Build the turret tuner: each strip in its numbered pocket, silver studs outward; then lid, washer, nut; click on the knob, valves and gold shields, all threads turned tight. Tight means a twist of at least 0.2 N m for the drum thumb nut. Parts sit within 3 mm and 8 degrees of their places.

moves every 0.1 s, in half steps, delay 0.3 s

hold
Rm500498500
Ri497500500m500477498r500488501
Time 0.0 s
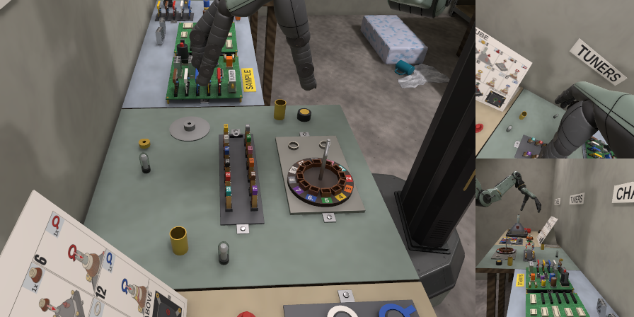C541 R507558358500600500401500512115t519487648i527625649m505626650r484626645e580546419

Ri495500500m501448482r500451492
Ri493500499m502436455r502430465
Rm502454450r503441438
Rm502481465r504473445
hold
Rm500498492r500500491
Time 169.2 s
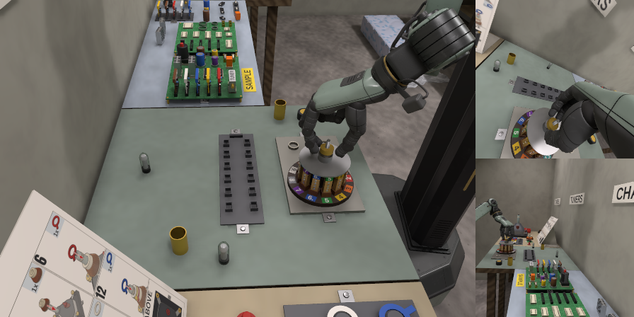C541 R545612388500600500405500530028t519532648i530580650m508579650r487549577e612588456

R500500500498430501500
R500500500498430501500
R501500502498432501500
R499500503497432499500
R498500501499432498500
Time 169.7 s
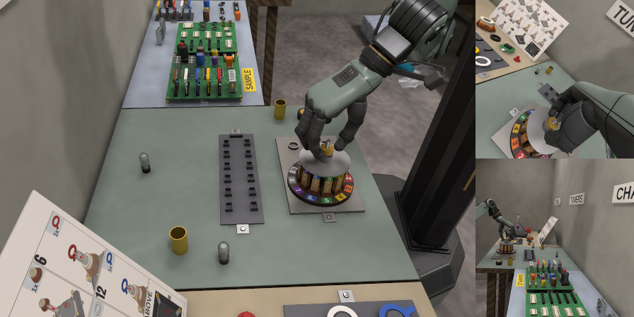C541 R546613389500600501404500470029t519532648i530580650m508580650r487549580e616590468

R497500499500432500500
R500500500500434500500
R498500501499432498500
R498500501499430498500
R498500501500430500500
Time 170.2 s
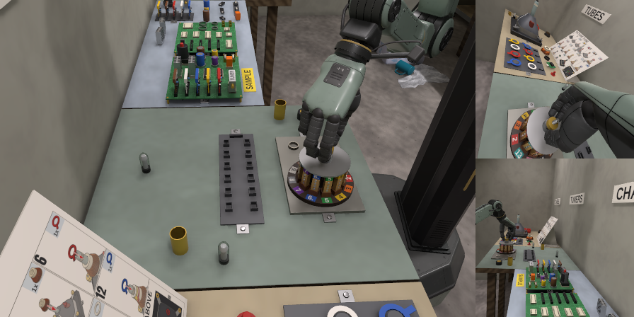C541 R545613389500600501443500418029t519532648i530580650m508580650r487549580e616590471

R498500501500432500500
R499498498499452498500
R500498500501480497500
R500500500
hold
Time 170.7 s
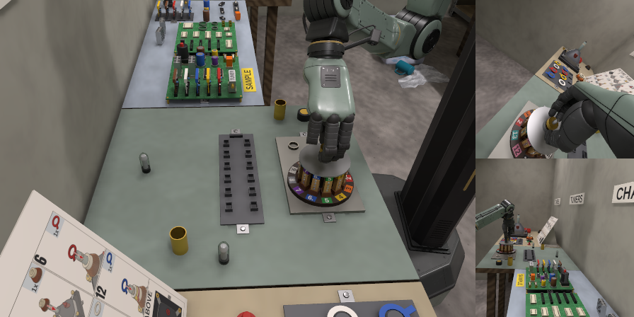C541 R545613389499600500505500400029t519532648i530580650m508580650r487549580e604588465

Ri500499500
Rt501504500i500496500m500496500
R501500502i500495500m500495500
Rt500504500i500495500m500495500
Rt500503500i500499500m500498500
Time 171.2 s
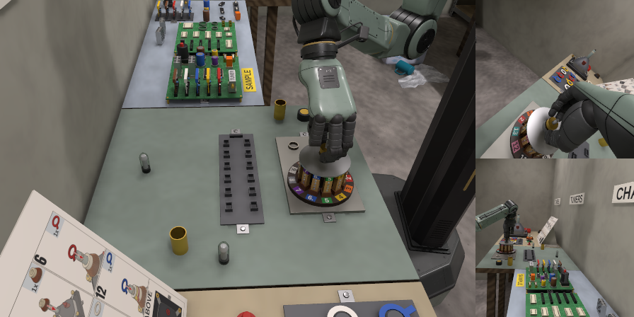C541 R545613389500600500514500401027t519533648i530579650m508579650r487549580e602587463

Rt500500501m500501500
Rt501513496i499492497m500493497r500500499
Rt504533487i498481493m499483492r500500496
Rt507547475i496473489m498475487
Rt507545477i496475490m498476488r500500496
R502498499i495475490m500478490r500500497
R503498498500516500500t506542479m503484493r500500497
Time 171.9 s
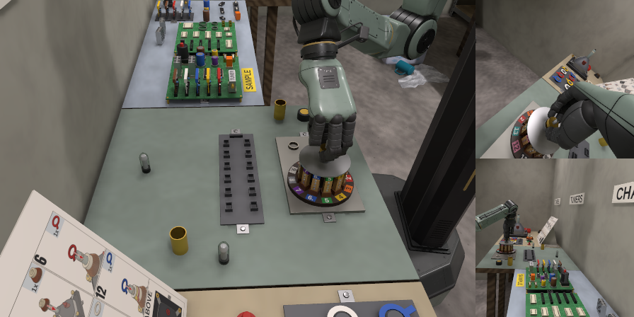C541 R545613389500600500514500401015t519540648i531574649m506573649r487549576e602587463

R503498498500540500500t505539481i496475490m504486494r500500497
R503498498501554502500t503535484i498478492m503488494r500501497
R503500498501558502500t502530487i497481493m502490495r500501497
R505500497500558500500t502524491i496485495m500491496r500501497
R503500498498556501500t503520493i496487496m500493497r500501497
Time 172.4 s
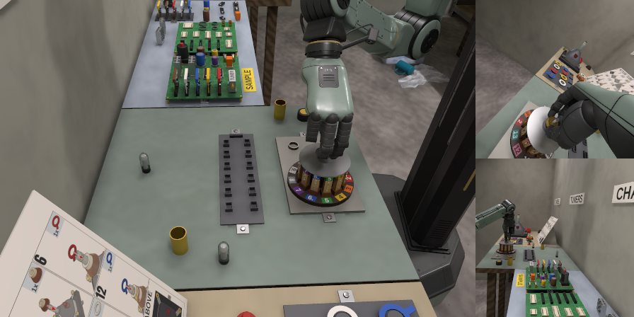C541 R545613389500600500494500400014t520540648i532575650m507571649r487549572e605588465

R503500498498556501500t503518494i497488496m501493498
R502500496500558500500m501494498r500502499
R502500496500558500500t504520493i496486495m501492497
R501500497501558502500t506524491i496486495m500490496
R501500497501558502500t507527490i496484495m500488495
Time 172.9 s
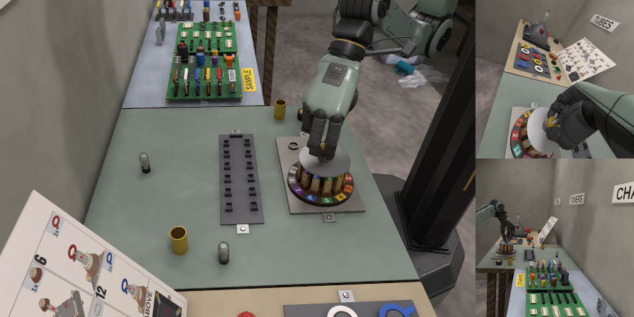C541 R545613389500600500439500421016t517539648i532574650m508573649r487551568e616590471

R501498497500558500500t508531488i496482494m500486494
R502498499500558500500t509532488
R500500500500556500500t510531488i497484494m499486494
R500500500502556499500t511529489i497485494
R500500500502558499500t512527490i498486495m498487495
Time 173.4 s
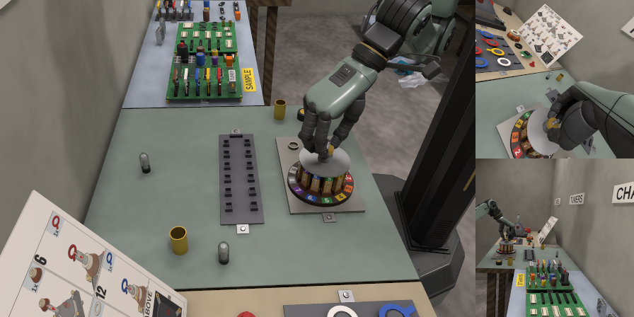C541 R546613389500600500407500464016t514539648i531573650m509574650r487552568e617590469

R500500500502558499500t512525491i498487495m499488495
R500500500500558500500
R499500498500558500500t513524492
R499498498502556499500t513523492m500490495
R499498498502540499500t514523493m500490496
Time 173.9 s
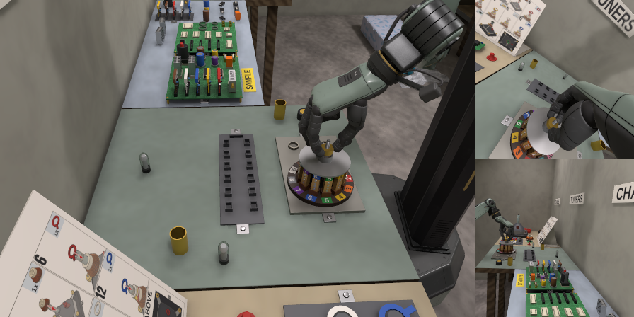C541 R546613389500600499402500518015t514539647i532572650m508574649r487552568e613588459

Rt515523493
Rt515524492m499488495
hold
Rt506522492i497489496m499488495
Rt501510497i498495498m500495498
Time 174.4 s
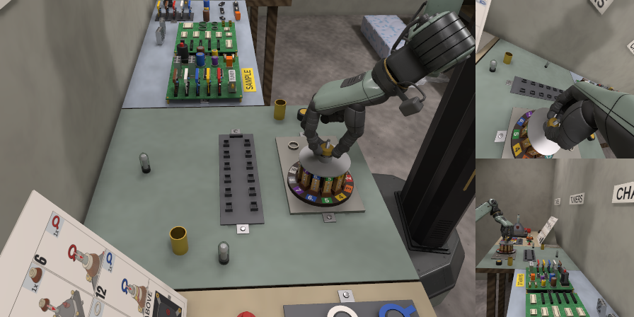C541 R545613388500600500410500545016t521538648i532572649m508575650r487552568e610586451

Rt493497501i500501500m501500500
Rt493496501i501502500m501501500
hold
Rt496499500i500501500m500501500
Rt498499500i500502500m500502500
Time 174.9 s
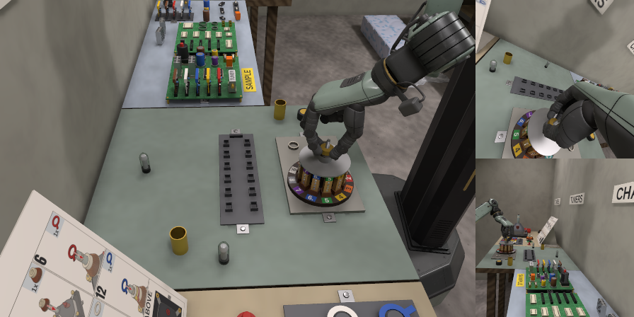C541 R545612388500600500411500545016t526539648i532572649m508576650r487552568e610586450

Rt499496499i499504500m500505500
Ri500504500m500503500
Ri500503500m500501500r500499501
Rt499499500i499502500r500498505
Rt499500501r500499506
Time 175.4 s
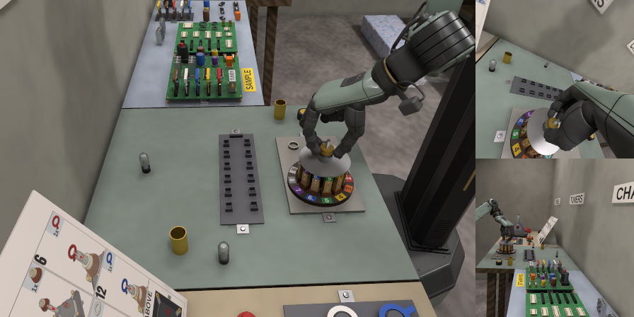C541 R545612388500600500411500545027t521533648i532577649m508581650r487552568e610586451

R500498500r500499506
R501500502500478500500t499501501r500499506
R499502503500448500500r500498505
R500502504500432500500t499500500r500499504
R502500503500426500500
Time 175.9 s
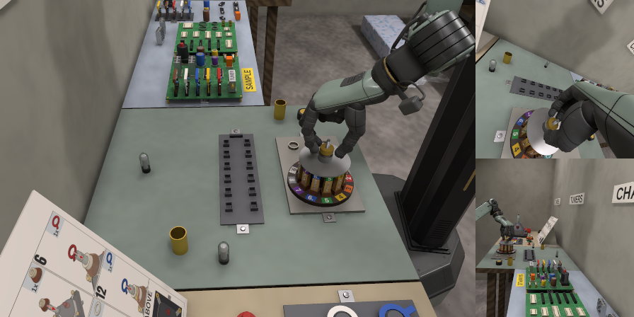C541 R545612388500600500408500539028t520532649i531579649m508580650r487550576e611587452

R501500502498426501500
R500500500497426499500
R501500502499428498500
R499500503498432501500
R498500501498434501500
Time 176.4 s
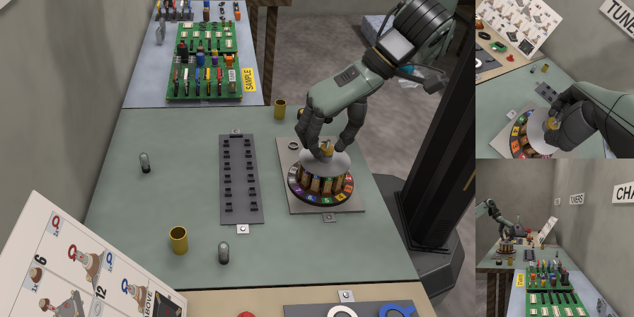C541 R546613389500600501404500471028t520532649i531579649m508580650r487549579e616590467

R500500500498434501500
R500500500497434499500
R498500501499434498500
R498500501500434500500
R498500501500430500500
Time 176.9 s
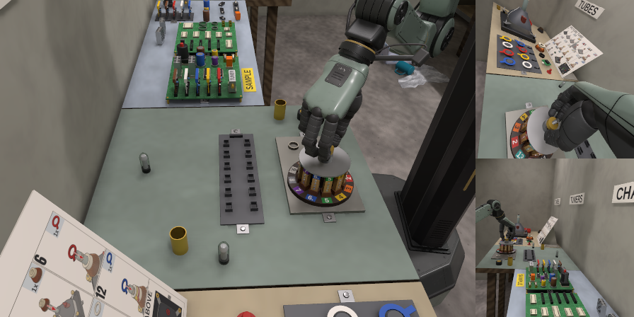C541 R546613389500600500441500419028t520532649i531579649m508580650r487549579e616590471

R498500501500434500500
R497498499499462498500
hold
R501500502
hold
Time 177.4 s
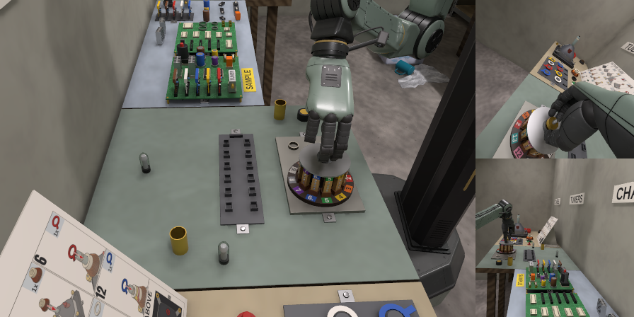C541 R545612389500600499493499400028t520532649i531579649m508580650r487549579e607589466

hold
Rt500501500i500501501m500499500
Rt500505500i500498501m500495500
Rt500506500i500496501m500494500
R501500502t500506500i500494500m500494500
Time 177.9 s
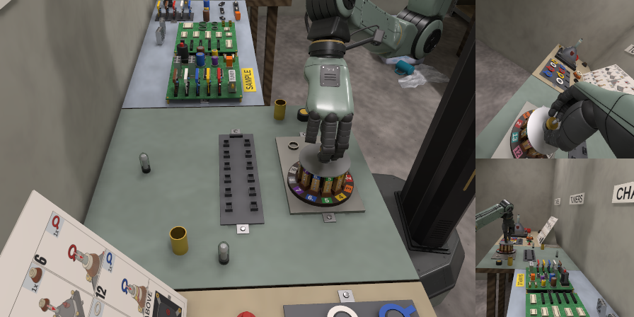C541 R545612389500600500493500400028t520532649i531580650m508580650r487549579e607589466

Rt500503499m500498499
Rt502518494i498490497m499490496r500500498
Rt504534485i497483493m499482491r500500496
Rt504537484i497481493m499481491
Rt504529489i497485495m499484493r500500497
R502498499500510500500t504530488i497484494m499484493r500500497
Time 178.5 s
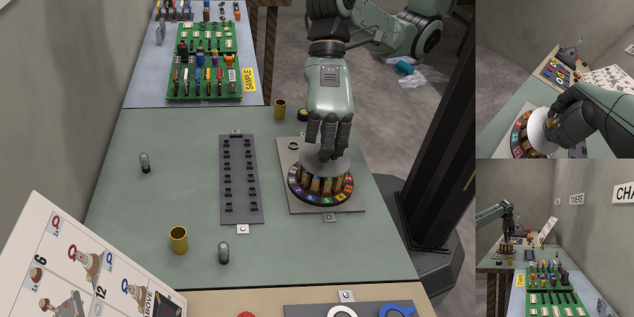C541 R545613389500600500493500400018t519539648i531575650m508575650r487549578e607589466

R502498499500528500500t504529488i497485494m499485493r500500497
R502498499501540502500t504528489m500486494r500500497
R502498499501542502500t506528489r500501497
R500498500500542500500t508532487i496484495m500484493r500501497
R500498500500542500500t510535485i496483494m499481491r500501497
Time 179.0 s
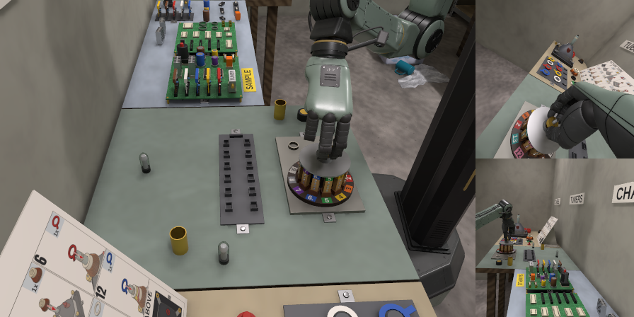C541 R545613389500600500483500401016t518540648i532574650m507574649r487549573e609589467

R500498500500544500500t511536484
R498498501500544500500t512535485r500501498
R500498500500542500500t513533486i496484494m499482492r500502499
R502498499501542502500t513529489i496485495m500487494r499502499
R502498499501542502500t514528489
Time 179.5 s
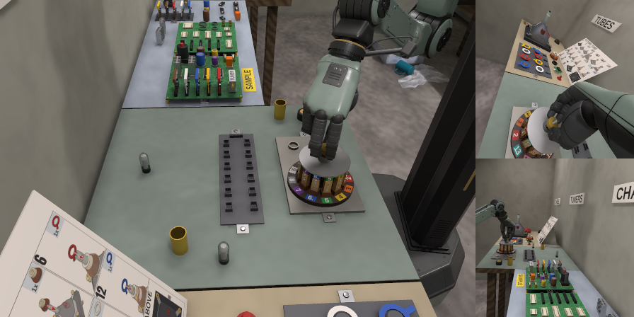C541 R546613389500600500446500416015t514540648i532573650m508575650r487550569e615590471

R502500499500544500500m499487494
R503500498500544500500t515527490m499489495
R505498497500542500500t515526490m499492496
R504498495502542499500t516524491i496484494m500496498
R503498493502542499500t517523492
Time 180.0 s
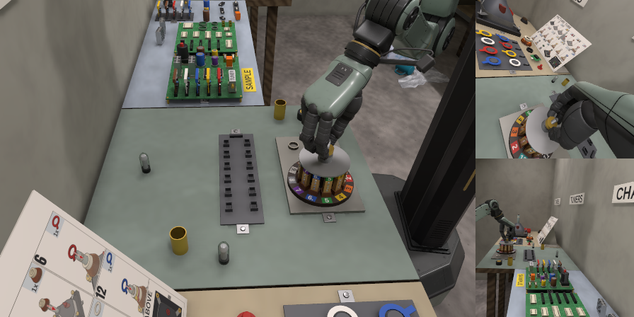C541 R545613390500600500417500445013t513541647i532575650m508571648r486552567e618590471

R505498492500542500500t518522492m500497499
R504498491500542500500m500499500
R503498489502542499500t519521493i496483494m500501501
R503498489501542497500
R503498486499542498500t509519494i498485496m500495499
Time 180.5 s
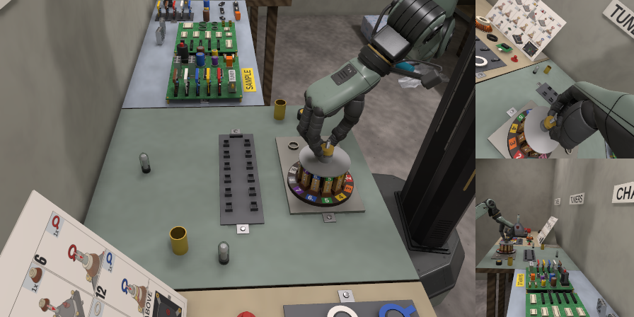C541 R545613391499600500402499482009t513543647i531576650m507566646r486552567e616590467

R502498485500542500500
R500498484500542500500t510516495i499486496m500496499
R501498486499542498500t512512497i498488496m500499500
R502496487501530497500t513507500i498491498m500501501
Rt513504500i499492498m500502501
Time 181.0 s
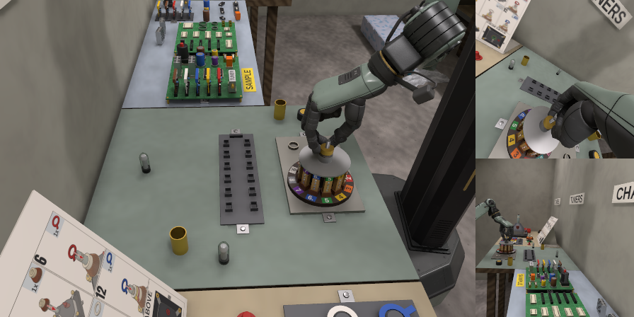C541 R545613391499600500404499527003t508547645i531574650m508564646r486552567e612588456

Rt512501501i499493498m500503501
Rt512500501i499494498r501499501
R499500498500500500500t511499502i498495499m500502501r501499502
Rr500498503
Ri499495499r500499503
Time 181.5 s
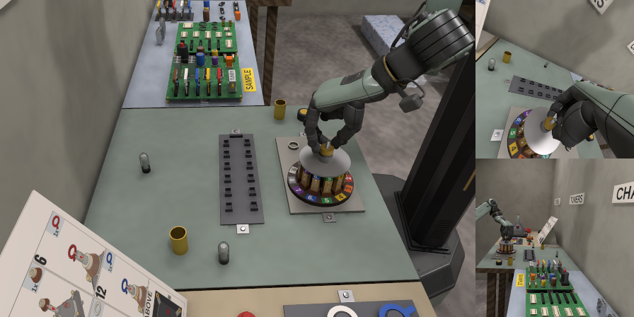C541 R546612390499600500410499544006t508545646i532575651m508566648r486552567e611587452

Rt508503500r500499503
hold
R499500498500500500500
hold
hold
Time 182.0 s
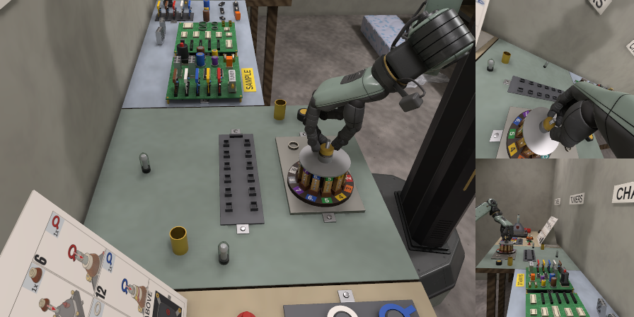C541 R546612390499600500410499544010t510542648i532575651m508568649r486550572e611587453

hold
Rt505502500i500498499
R499502491t501501500i500499500
R499502487500498496500t500499500i500501500
Rm500501500
Rt502499500i500501500m500502500
Rt502499500
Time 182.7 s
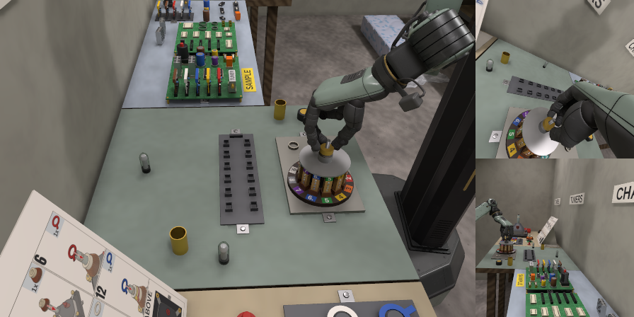C541 R546612390499600500410499544011t509542648i532575651m508568649r487550572e610587452

R500500496t502497500i500504500m500504500
Rt506493500i499505499m500509500r500499503
Rt509492500i499504499m501511500r500499505
Rt507496500i499501499r500499505
Rt504499501m501502501r500500504
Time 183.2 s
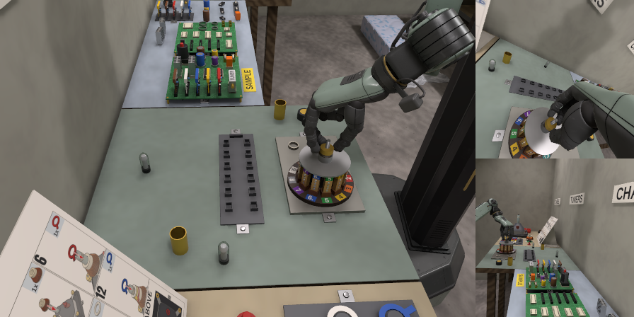C541 R546612389500600500410500544019t511537648i532578651m507573649r487550572e610586451

Rt501501501i500499500m500498501
Rr500500502
hold
R500500500500490500500
R501502502500462500500
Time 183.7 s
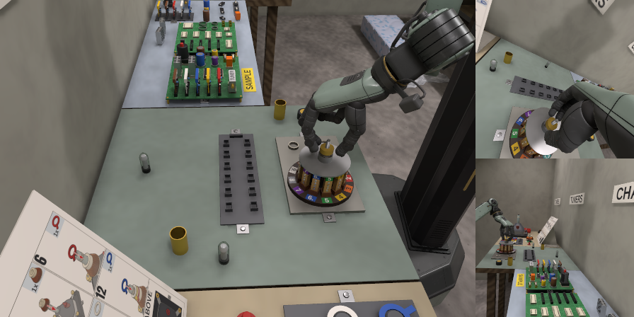C541 R546612389500600500410500544029t519532649i531580650m508580650r487549579e610586451

R501504502500438500500t501500500
R499500503498430501500
R499498503498428501500
R501500502498426501500
R500500500498428501500
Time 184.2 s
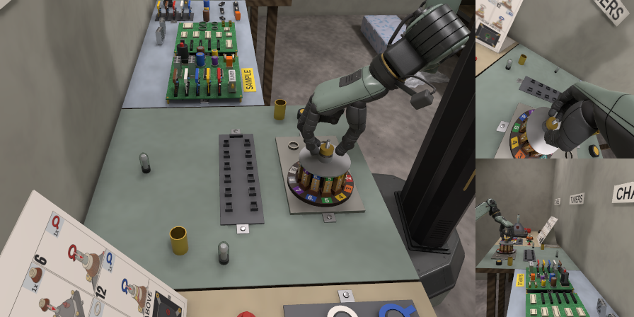C541 R546613389501600501402500519028t519532649i531580650m508580650r487549580e613588458

R500500500498430501500
R500500500498432501500
R499500503500434500500
R498498501499434498500
R497498499499434498500
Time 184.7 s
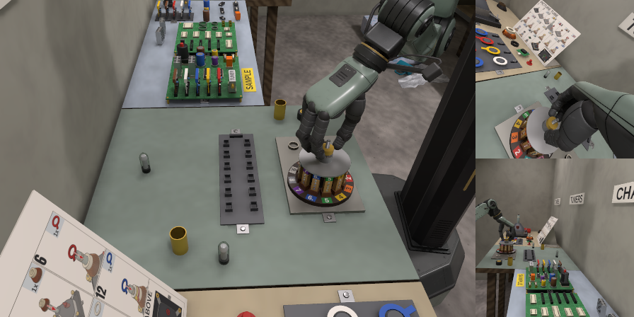C541 R546613389500600500416500447028t520532649i531580650m508580650r487549580e618590471

R498500501500432500500
R500500500500430500500
R498500501499430498500
R498500501499452498500
R498500501499480498500
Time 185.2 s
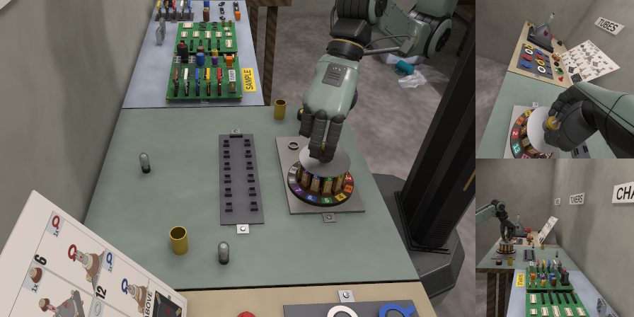C541 R545613390499600501465500406028t520532649i531580650m508580650r487549580e611590468

hold
hold
R502498499t500501500i500499500m500499500
Rt500505500i500495500m500495500
R502500499t500506500i500494500m500495500
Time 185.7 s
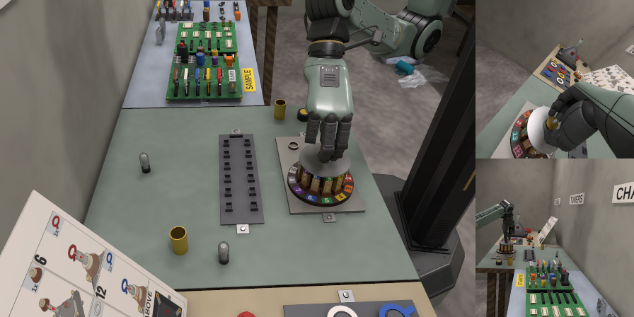C541 R545613390500600500494500400028t520532649i531580650m508580650r487549580e607589466

R502500499500504500500t500505500i500494500m500498500
R503500501500518500500t500501499i500498499m500498499
R501500502500534500500t502520493i498490496m499489495r500500498
R500500500500540500500t505538484i497481493m499480491r500500496
R500500500501542502500t507550473i496475489m498473486
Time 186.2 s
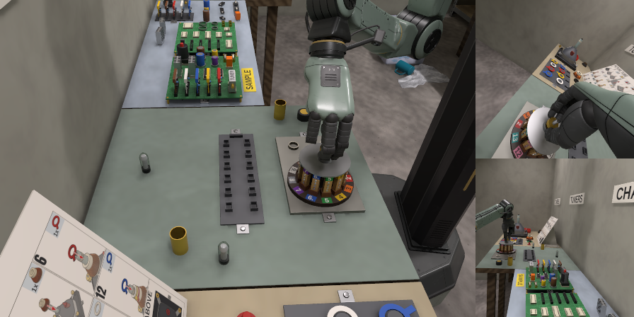C541 R545612389500600500490500400021t519536649i531575651m508577651r487549580e608589467

R500498500501544502500t506543479i496479492m499477489r500500496
R500498500500542500500t506536484i496484494m497480491r500500497
R500498500500542500500t508538483i495484494m494478490r500500497
R498498501500542500500t510532487i497486495m497480491r500501497
R497498502500542500500t512533487r500501497
